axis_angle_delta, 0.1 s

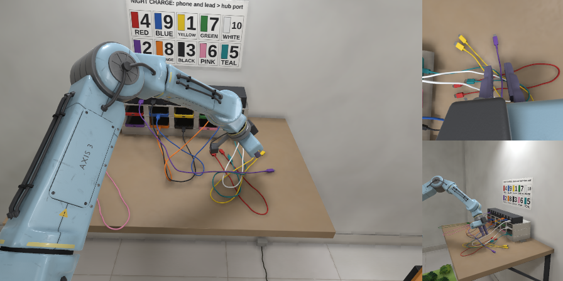R 731 -134 102, 40 -43 -81, -74 -68 0, 19. Camera 15 -242 609, 78 27 -56, 36 -93 5

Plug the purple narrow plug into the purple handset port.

position: 1.4 -1.4 -2.8; rotation: -0.84 -0.54 -0.01 1.2
